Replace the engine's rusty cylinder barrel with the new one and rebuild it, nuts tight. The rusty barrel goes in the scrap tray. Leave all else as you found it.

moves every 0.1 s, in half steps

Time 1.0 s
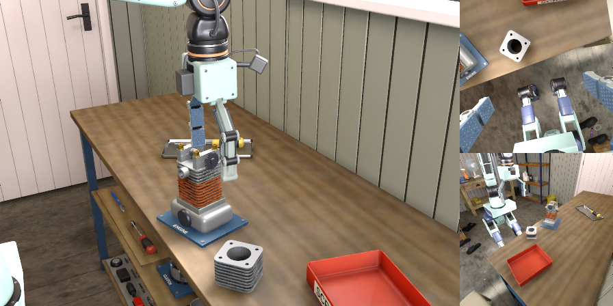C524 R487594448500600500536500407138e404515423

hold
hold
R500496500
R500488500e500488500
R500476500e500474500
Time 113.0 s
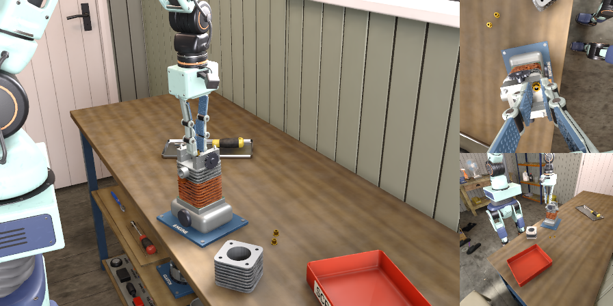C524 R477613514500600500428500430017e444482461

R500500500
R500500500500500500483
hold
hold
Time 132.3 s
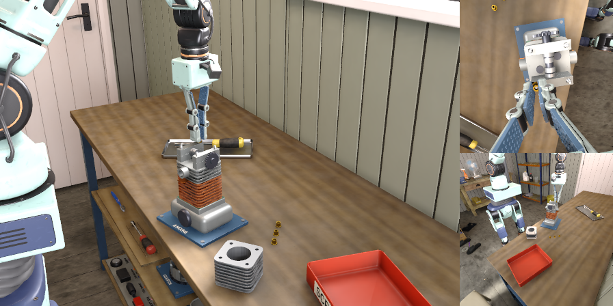C524 R477614534500600500441500419009e448489472

R500500500500392500500e531510477
R500498500500394500500
R500498500501394501500
R500498500501394501500
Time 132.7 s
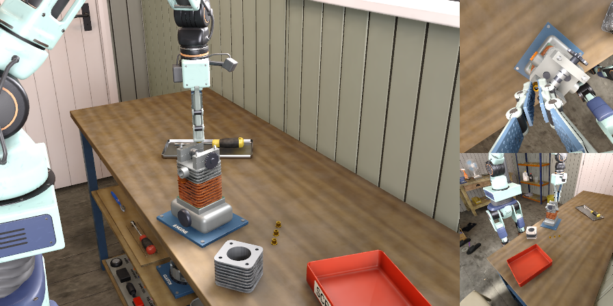C524 R477614534500600499518499402009e454491468

R500498500501394501500
R500498500501392501500e534516477
R500498500503392500500
R500498500503394500500
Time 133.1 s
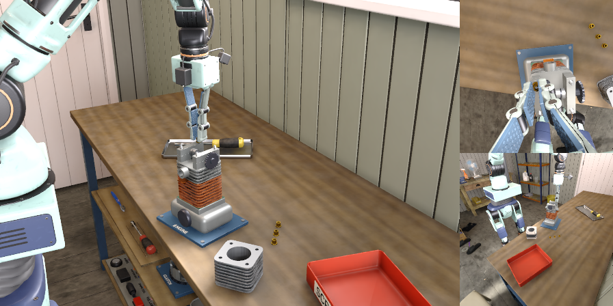C524 R477614534500600500583500444009e461494464

R500498500500394500500e532522478
R500498500500392500500
R500498500500394500500
R500498500501394501500
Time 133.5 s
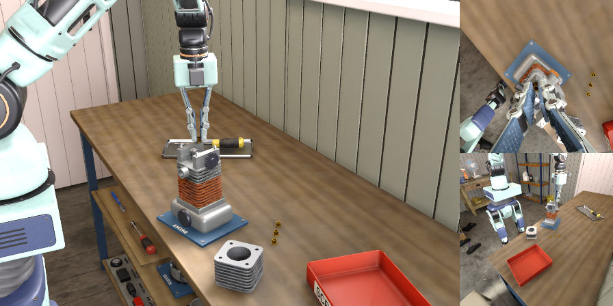C524 R477614534500600499598500521009e467499460

R500498500501394501500e534528477
R500498500501392499500
R500498500501392499500
R500498500501392501500e528532480
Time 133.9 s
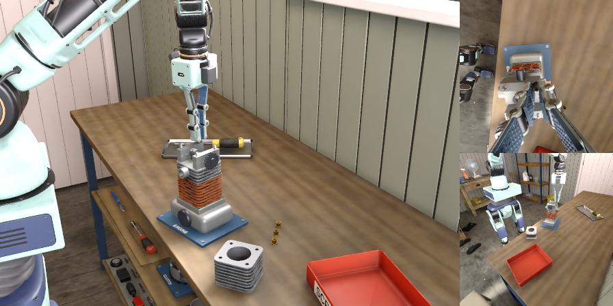C524 R477614534501600500552500585009e474505456

R500498500501394501500
R500498500501394501500e527534481
R500498500501394499500
R500498500501394499500e524532484
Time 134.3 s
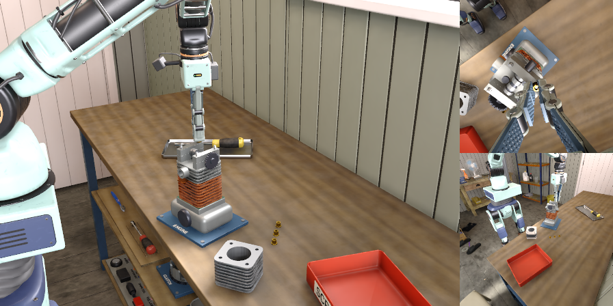C524 R477614534501600500475500597009e479512452

R500498500503394500500
R500498500501400501510
R500498500500438500508
R500498500500478500500
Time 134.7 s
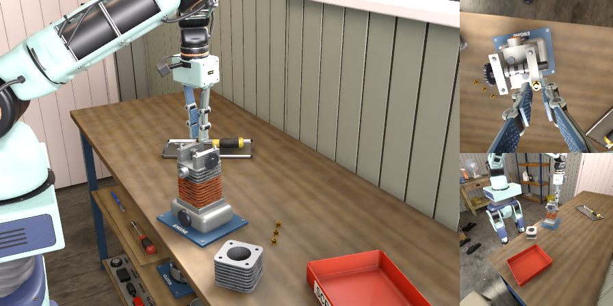C524 R478614534500600500426500567017e483518451

hold
hold
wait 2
R500500500500546500500e496490501
R500500500500590500500
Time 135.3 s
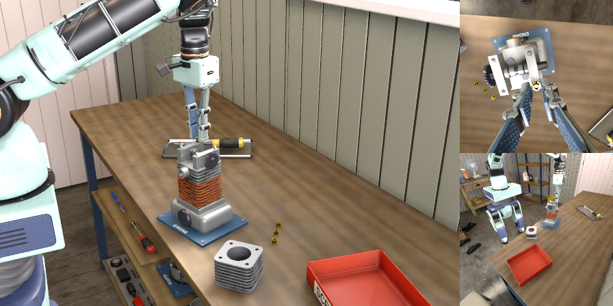C524 R478614534500600500436500576017e483517451

R499500499500604500500
R499500499499606501500e479470510
R500500500499608501500
R501500501500608500500
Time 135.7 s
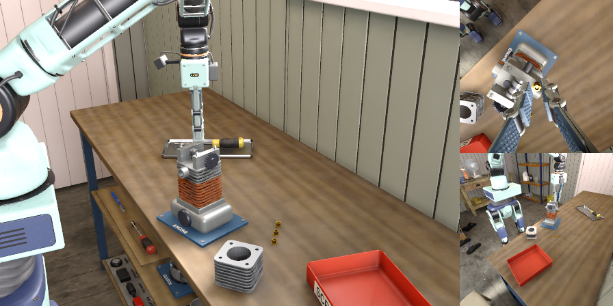C524 R477614534500600500509500600017e478510453

R500500500500608500500e475470515
R499500499500608500500
R500500500499606501500
R500500500499606501500e475474517
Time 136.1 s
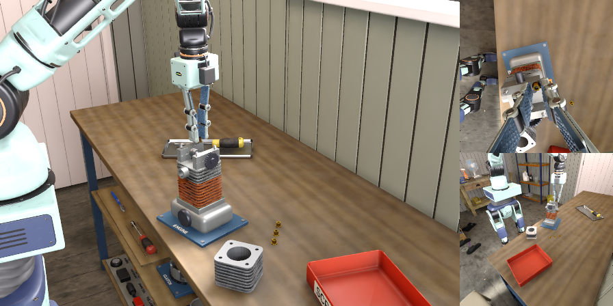C524 R477614534500600500579500562017e472503457

R500500500500606500500
R500500500500608500500
R500498500499606501500e473480519
R501500501499608501500
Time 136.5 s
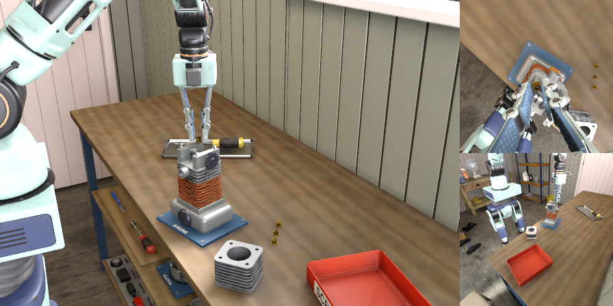C524 R477614534500600500599500486017e465498460

R500500500500608500500
R500500500499608499500e471480519
R499500499497606500500
R500500500500606500500
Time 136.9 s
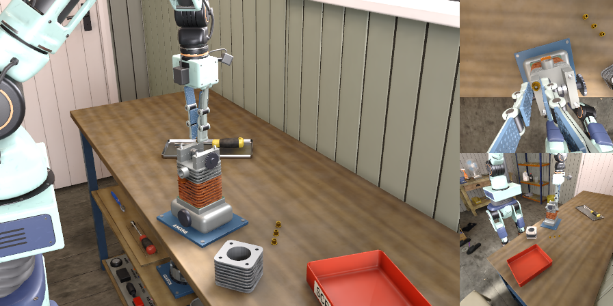C524 R477614534500600499559499419017e459494465

R500500500500606500500
R500500500500606500500
R501500501500606500500e476490516
R500500500500608500500
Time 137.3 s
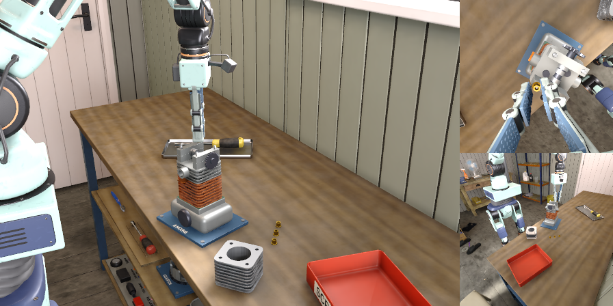C524 R477614534500600500482500402017e453491469

R501500499500606500500
R500500500499606501500
R500500500499608501500
R500500500499600499500
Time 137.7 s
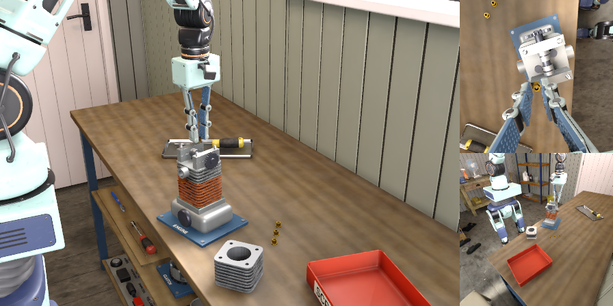C524 R478614534499600500416499445017e447489473

R499500499500560500500e487496507
R500500500500520500500
hold
R500500500500500500483
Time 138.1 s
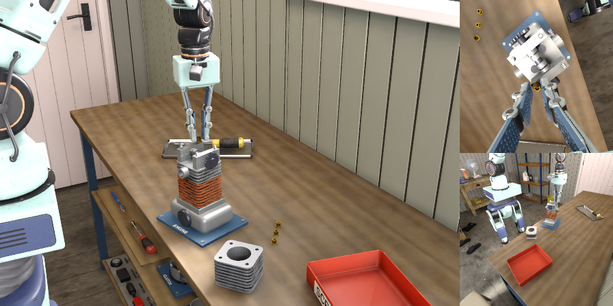C524 R478614534500600500405500470017e445488475

hold
hold
hold
hold
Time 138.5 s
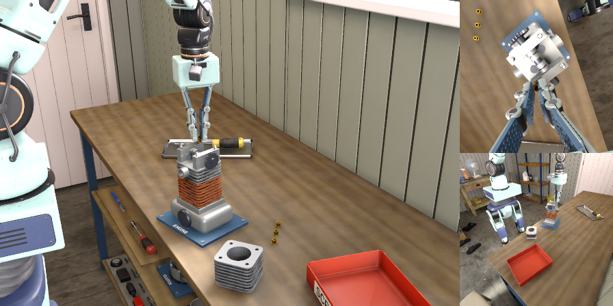C524 R477614534499600500405499470009e445488474

hold
R500500500500492500500
R500500500500454500500
R500500500501416499500
